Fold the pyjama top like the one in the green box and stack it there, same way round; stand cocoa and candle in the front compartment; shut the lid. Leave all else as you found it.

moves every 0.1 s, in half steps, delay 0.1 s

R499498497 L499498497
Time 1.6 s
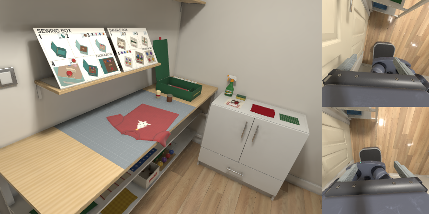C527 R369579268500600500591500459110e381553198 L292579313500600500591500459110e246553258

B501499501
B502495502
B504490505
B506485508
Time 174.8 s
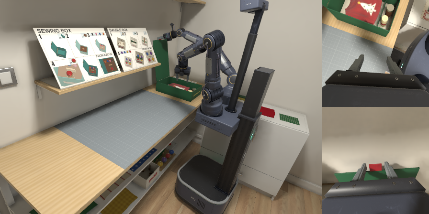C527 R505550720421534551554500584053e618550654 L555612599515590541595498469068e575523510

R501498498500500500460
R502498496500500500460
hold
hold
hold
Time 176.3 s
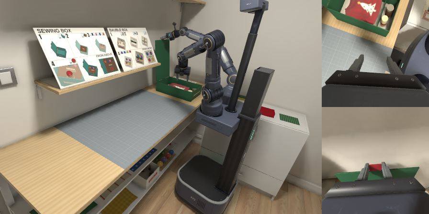C527 R511549716422537550554500584036e626543652 L556612599515590541595498469068e575523510

R530496479497500496500
R533496478496500494500
R530496479
R530498479496500494500
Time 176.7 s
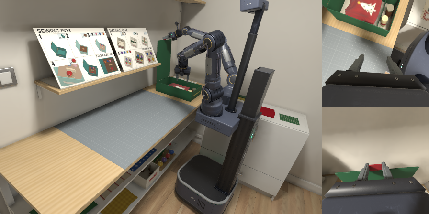C527 R516548713423540550554500584036e632538650 L556612599515590541595498469068e575523510

R530498479
R530498479496500494500
R530498479496500494500
R530498479496500494500
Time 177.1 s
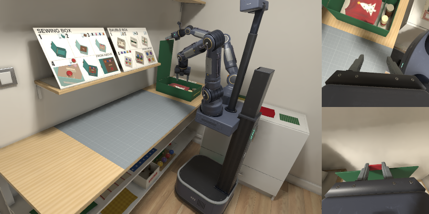C527 R523548709424544549554500584036e638535648 L556611599515590541595498469068e575523510

R530500479496500494500
R530500479496500494500
R530500479
R530500479498500495500
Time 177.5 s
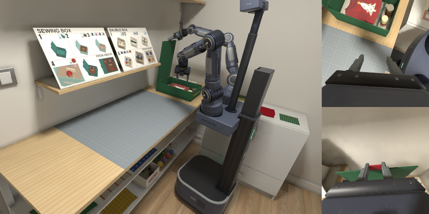C527 R528549705426548548554500584035e643532646 L556612599515590541595498469068e575523510

R530502479496500494500
R530502479496500494500
R528502480498500495500
R524502483497500496500
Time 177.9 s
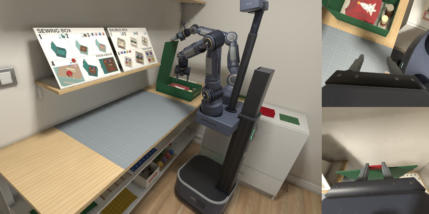C527 R534549701427550547554500584036e649529644 L556612599515590541595498469068e575523510

R521502484497500496500
R520500487497500496500
R516500490497500496500
R510498494
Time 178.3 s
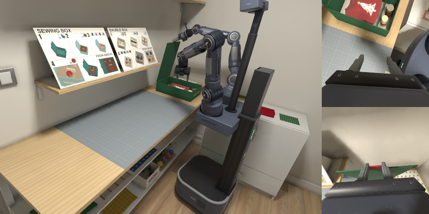C527 R538550698428552546554500584036e653528642 L556612599515590541595498469068e575523510

hold
hold
R508498493499500497500
R513500491
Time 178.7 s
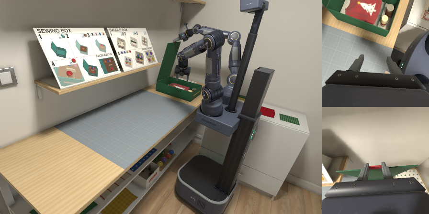C527 R539551698429553546554500584036e653528642 L555612599515590541595498469068e575523510

R517500488497500496500
R520502487
R522502486497502496500
R526504484498502495500
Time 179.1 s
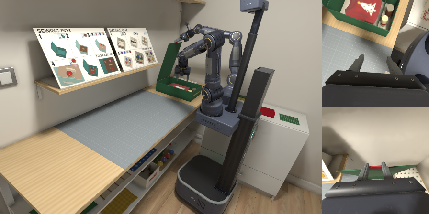C527 R542551696430555545554500584036e656527641 L555612599515590541595498469068e575523510

R527506482496500494500
R529506481496500494500
R530508479496500494500
R533510478496500494500
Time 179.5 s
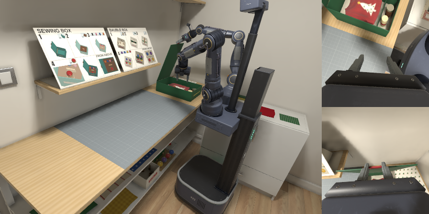C527 R547553693432558544555500584036e660526639 L555612599515590541595498469068e575523510

R531510477496500494500
R531510477496502494500
R531512477496500494500
R531512477495500493500
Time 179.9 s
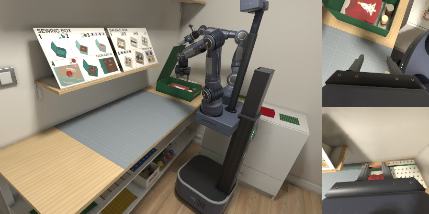C527 R553556689434561544555500584036e665525636 L556612599515590541595498469068e575523511

R530512479495500491500
R530512479
R530514479496500494500
R530514479496500494500
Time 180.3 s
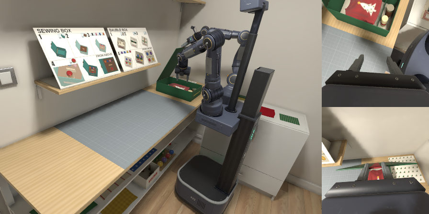C527 R558559686436564542555500584036e670524633 L555612599515590541595498469068e575523511

R530516479496500494500
R530516479496500494500
R530518479496500494500
R529518481496500494500
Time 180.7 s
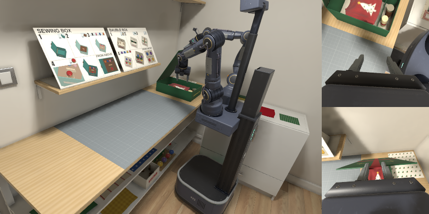C527 R565563681438567540555500584036e674524631 L556612599515590541595498469068e575523511

R529518481496500494500
R528518480
R528518480498500495500
R528520480496500494500
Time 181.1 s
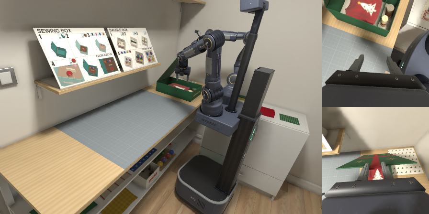C527 R570567678440569539555500584036e679524628 L556612599515590541595498469068e575523511

R527520482496500494500
R527520482
R527520482498500495500
R527522482496500494500
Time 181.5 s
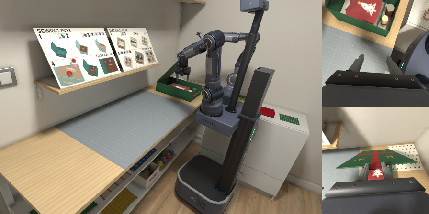C527 R575572675442572538554500584036e683524625 L556612599515590541595498469068e575523511

R526522484496500494500
R524522483
R524522483497500496500
R523522485496500494500
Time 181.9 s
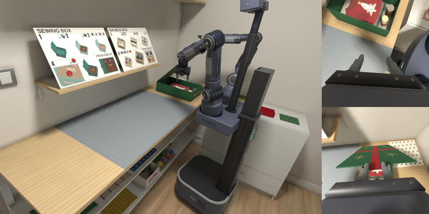C527 R580577671443574537555500584036e686524623 L556612599515590541595498469068e575523511

R520520486
R520518487497500496500
R517518488497500496500
R513514491
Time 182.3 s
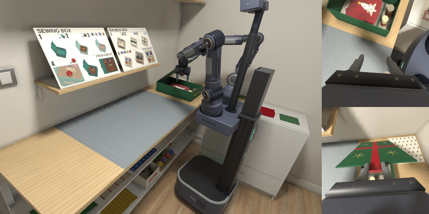C527 R584581669445575536554500584036e689525621 L555612599515590541595498469068e575523511

R513512491497500496500
R510510494
R507506495
hold
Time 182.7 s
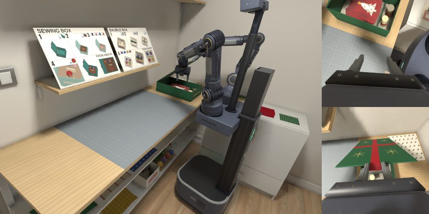C527 R586583668446576535554500584036e690525620 L555612599515590541595498469068e575523511

hold
R506504496499500497500
R510508494
R511512492
R512514493497500496500
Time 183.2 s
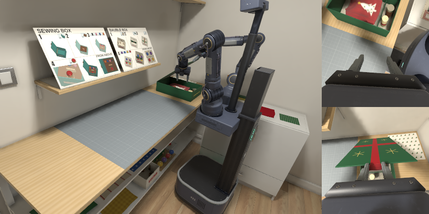C527 R587585667446577535554500584036e690525620 L556612599515590541595498469068e575523511

R513520491
R516522490497500496500
R517526488497500496500
R517528488498500495500
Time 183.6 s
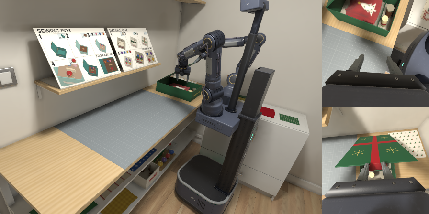C527 R589589666447578534554500584036e691525619 L556611599515590541595498469068e575523511

R517530488496500494500
R517530488
R517532488498500495500
R517532488498500495500
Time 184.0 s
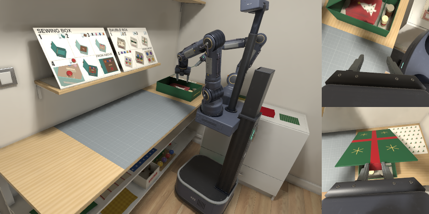C527 R592595663449579533555500584036e693526618 L556611599515590541595498469068e575523511

R516530490498500495500
R516532490496500494500
R516534490
R514532489497500496500
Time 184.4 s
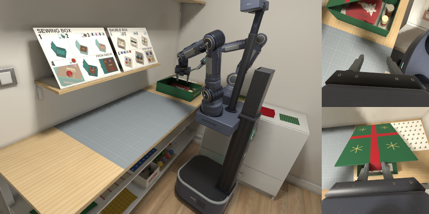C527 R596602661451581532554500584036e693526617 L556611599515590541595498469068e575523511

R514534489498500495500
R513534491496500494500
R513534491
R513534491498500495500
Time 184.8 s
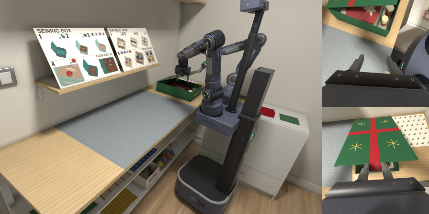C527 R599609659453583531555500584036e692525617 L556611599515590541595498469068e575523511

R512534493496500494500
R511534492496500494500
R511534492496500494500
R511536492496500494500
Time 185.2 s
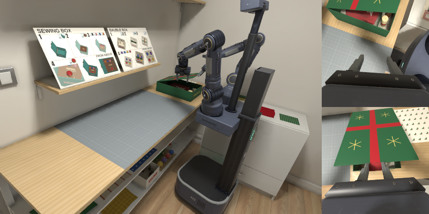C527 R601615658455584529554500584036e690525619 L556611599515590541595498469068e575523511

R510536494495500493500
R510536494495500493500
R508536493496500494500
R508538493495500491500
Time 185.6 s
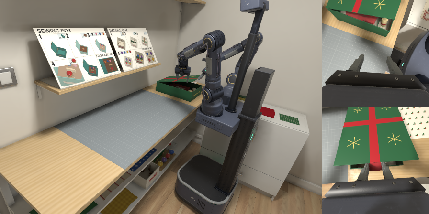C527 R603623657457586528554500584036e686524621 L556611599515590541595498469068e575523511

R507536495
R507536495495500493500
R507538495495500493500
R504538496495500491500
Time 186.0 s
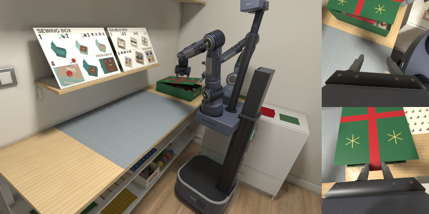C527 R604630656459587527554500584036e682524626 L556611599515590541595498469068e575523511

R504534497496500494500
R504530497496500494500
R502524496
R502522496497500496500
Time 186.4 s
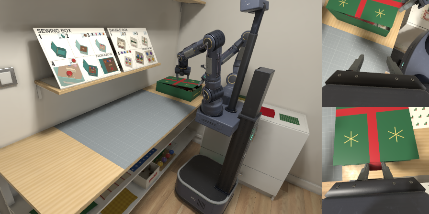C527 R605638655463590524554500584036e675524632 L556611599515590541595498469068e575523511

R502520496
R502516496497500496500
R502510496
R501506498500500500500
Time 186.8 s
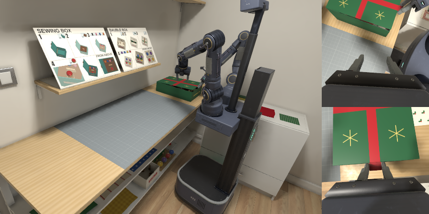C527 R605642655464590523554500584036e672525635 L556611599515590541595498469068e575523511

hold
hold
hold
hold
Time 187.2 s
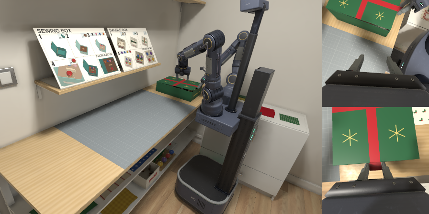C527 R605642655464590523554500584036e671525635 L556611599515590541595498469068e575523511

hold
R499500497
R498500499
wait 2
R498502499
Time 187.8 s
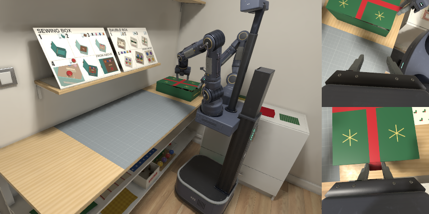C527 R605643655464590523554500584036e670525636 L556611599515590541595498469068e575523511

R499506497
R499510497
R501512498
R501514498
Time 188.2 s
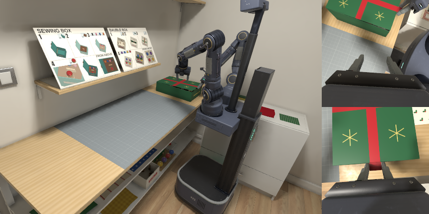C527 R605643655464590524554500584036e669525636 L556611599515590541595498469068e575523511

R501514498
R501514498499500497500
R501514498
R501514498e490508520
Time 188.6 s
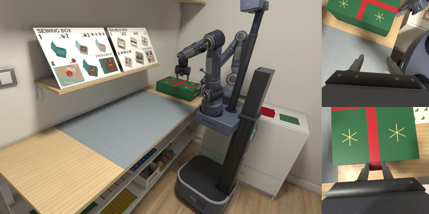C527 R605646655464590524554500584036e667526639 L556611599515590541595498469068e575523511

R502512496498500499500
R501500498500500500500
R501500498498500499500
hold
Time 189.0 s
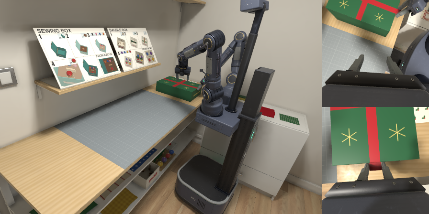C527 R605647655464590524554500584036e666527640 L556612599515590541595498469068e575523511

hold
hold
hold
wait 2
R501500498498500499524
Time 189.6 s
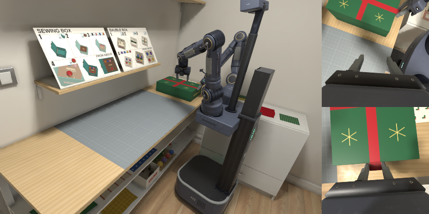C527 R605647655464590524554500584036e667527640 L556611599515590541595498469068e575523511

hold
hold
hold
hold
hold
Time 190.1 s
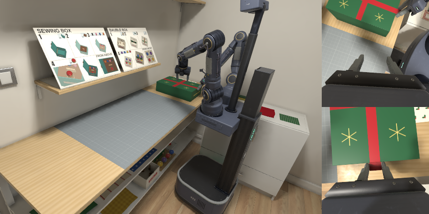C527 R605647655465591523554500584036e667527640 L556611599515590541595498469068e575523511

hold
R501500498
hold
hold
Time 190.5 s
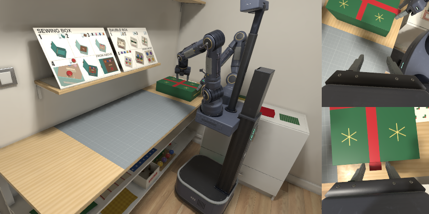C527 R605647655465591523555500584060e666527640 L556612599515590541595498469068e575523511

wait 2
R505488498501500498505
R506474496499500497513
R507460495499500497500
R508454493499500497520
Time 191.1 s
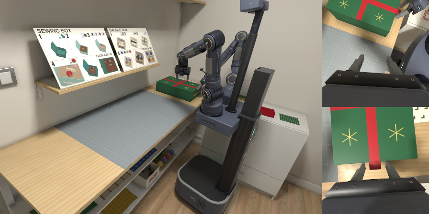C527 R606644655466591523555500584060e669526637 L555612599515590541595498469068e575523511

R507448495497500496500
R504446497496500494507
R504444497495500493500
R502446496495500493507
